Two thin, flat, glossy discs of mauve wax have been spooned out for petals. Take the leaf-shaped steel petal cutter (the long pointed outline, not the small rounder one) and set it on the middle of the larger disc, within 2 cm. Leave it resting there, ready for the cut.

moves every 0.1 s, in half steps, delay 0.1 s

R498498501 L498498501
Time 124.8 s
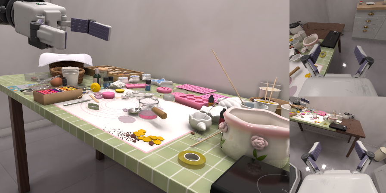C515 R474499188552514584585481450096e386438138 L476500343588523458455512412096e390420379

L497506503497500505500
L495516506493502511500
L491530511490504520500
L489542518486504529500
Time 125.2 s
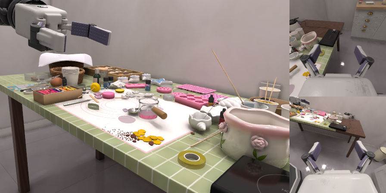C515 R474499188552514584585481450096e386438138 L476502343586526456453506412096e390420379

L485548526486500536500
L483550533487496540500
R496498501 L482548541489492539500
L482546550491488538500
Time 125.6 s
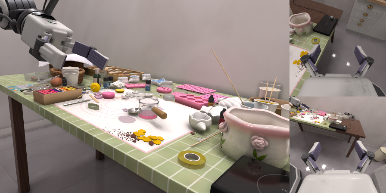C515 R474499188552514584585481451096e386438138 L473512349578543453455485412096e388424385

L483544558492484536500
L481542567494480535500
L479542574496476533500
L481538579499472530500
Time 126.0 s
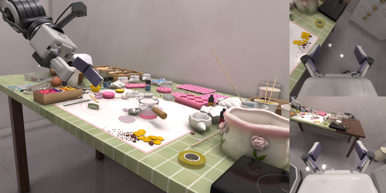C515 R474499188552514584585481451096e386438138 L470522362570559460472471409096e384428393

L482536581500470527500
L483532585501468525500
L482532590502466520500
L481530594503462518500
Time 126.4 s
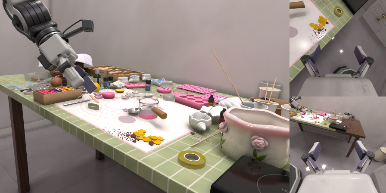C515 R474499188552514584585481451096e386438138 L466530379566571474498467406096e378433401

L481528594505462517500
L483526593507462515484
L484526595510460512500
L484524597511460509500
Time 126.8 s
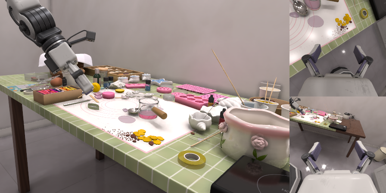C515 R473499188552514584585481451096e386438138 L463536399562578493527470408086e373438407

L483524598514460506500
L480524596517462507500
L479524595521464506500
L481524592523466505500
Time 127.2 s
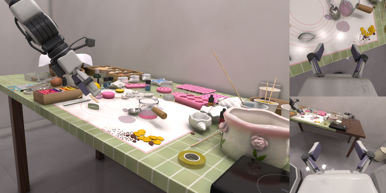C515 R473499188552515584585481451096e386438138 L459542419557581517553481417080e371443410

L481524588525468505500
L481524579525472505500
L484520564520478504500
L489512543515484502500
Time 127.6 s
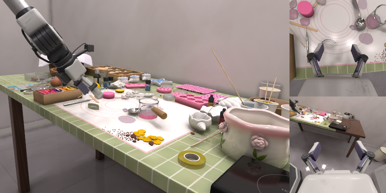C515 R474499188552515584585481450096e386438138 L455548437548577541570495428080e375447410

L493506523511492501500
L494502508506496500500
L497498503
hold
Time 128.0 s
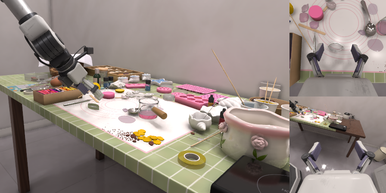C515 R474499188552515584585481450096e386438138 L454549442545575549574500432080e378449409

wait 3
L497498499
L495496497
hold
hold
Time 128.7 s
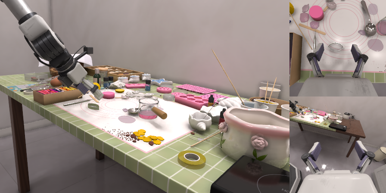C515 R474499188552515584585481451096e386438138 L454549442545575549574500432080e378449409

hold
L500516506501500502500
L501534510
L501540510
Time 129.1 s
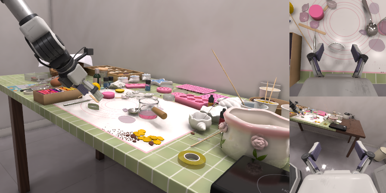C515 R473499188552514584585481450096e386438138 L454551443544575549574500432080e379449409

L500534506
L497520503
L496508499
hold
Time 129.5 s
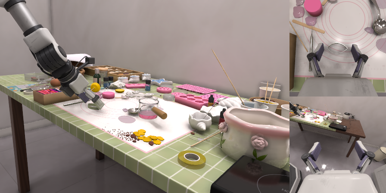C515 R474499188552515584585481451096e386438138 L454558444544575549574501432080e384454407

hold
L500498500500500500477
hold
L497498499
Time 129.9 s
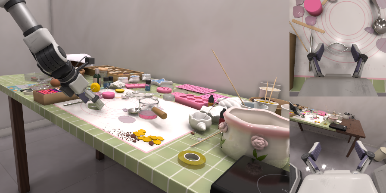C515 R474499188552514584585481450096e386438138 L454558444544575549574500432073e384454407

hold
L498500501
hold
L498500501500500500495
hold
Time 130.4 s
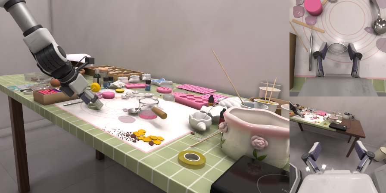C515 R474499188552514584585481450096e386438138 L454558444544575549574501432061e384454407

hold
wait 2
L500488500
L503476497
L518460484499502498500
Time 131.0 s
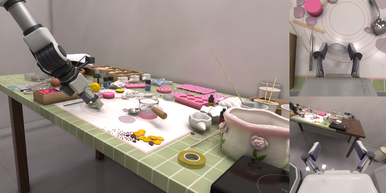C515 R474499188552515584585481451096e386438138 L455556444544575549574501432061e383453407

L535452470500506500500
L555456455500510500500
L571468444500512500500
L578482436500512500500
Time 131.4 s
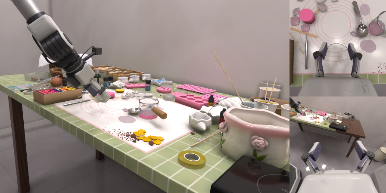C515 R473499188552515584585481450096e386438138 L464548437547575547570500429061e386448403

L580492435499512498500
L575502439499512498500
L569512445499512498500
L549520462499510498500
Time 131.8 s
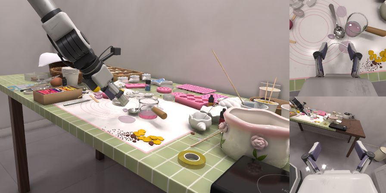C515 R474499188552515584585481450096e386438138 L480548424550575543564501424061e400447389

L528522476
L512514490499504498500
L501508497
hold
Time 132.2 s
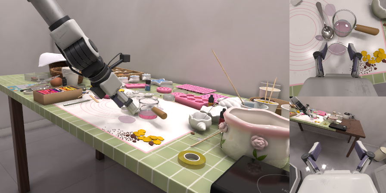C515 R474499188552515584585481450096e386438138 L487552419552575541561500421061e407451382

hold
hold
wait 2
L494500502
hold
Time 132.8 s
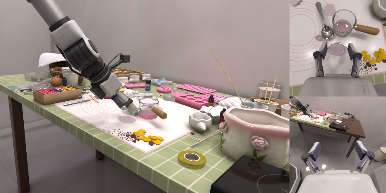C515 R474499188552514584585481450096e386438138 L486552419552575540561500421061e407452383

hold
hold
L496510499
L496520501
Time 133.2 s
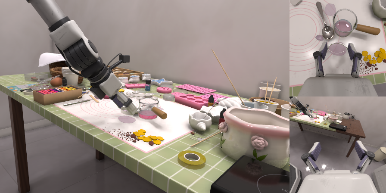C515 R474499188552514584585481451096e386438138 L486552420552575541561500421061e407452383

L496524501
L496520501
L496512499
L496504499500500500515
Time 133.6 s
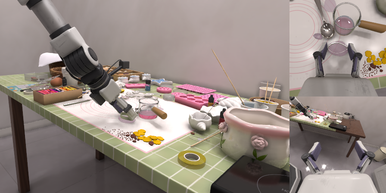C515 R474499188552515584585481450096e386438138 L486557420552575541561500421061e408455382

L497500499
hold
hold
hold
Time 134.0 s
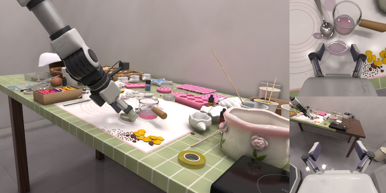C515 R474499188552514584585481450096e386438138 L486557420552575541561500421076e409456382

hold
L496488499
L493476498
L485456492
L477438486
L468424477
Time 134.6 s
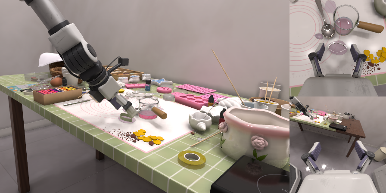C515 R474499188552514584585481451096e386438138 L485553419552575541561500421076e407452383

L459422469
L459434469
L465450475
L476472484
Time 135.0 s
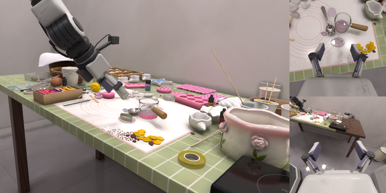C515 R473499188552514584585481451096e386438138 L478537414553575541561500421076e398437386

L487488493
L495496497
hold
hold
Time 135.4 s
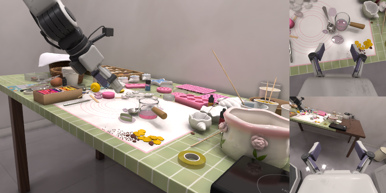C515 R474499188552514584585481451096e386438138 L475534411552575541561500421076e395433387

L496498501
hold
hold
hold
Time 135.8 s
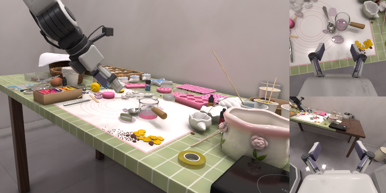C515 R474499188552514584585481451096e386438138 L475534411552575541561500421076e394433387

hold
hold
hold
hold
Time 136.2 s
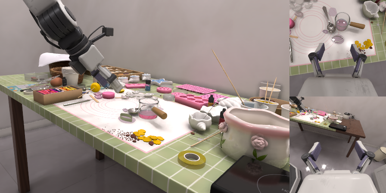C515 R474499188552514584585481450096e386438138 L475534411552575541561500421076e394433387

hold
hold
hold
hold
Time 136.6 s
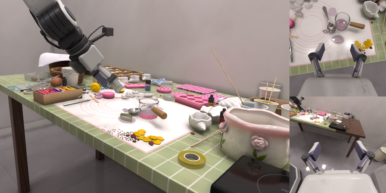C515 R474499188552514584585481450096e386438138 L475534411552575541561500421076e394433387

done
